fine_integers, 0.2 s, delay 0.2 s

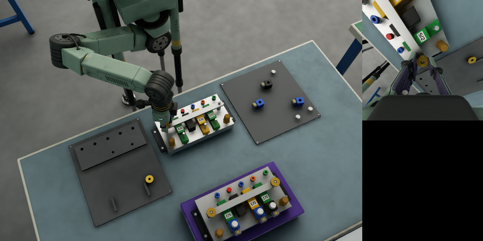R 583 -108 96, 0 0 -100, 85 -53 0, 25. Base. Camera 1079 -246 1149, -41 17 -90, 41 91 -2
58264,-10795,9589,27444,15217,-11,2508,0,0,0

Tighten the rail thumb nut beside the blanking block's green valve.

58269,-10640,9596,27405,15355,113,4008,-8,3,1
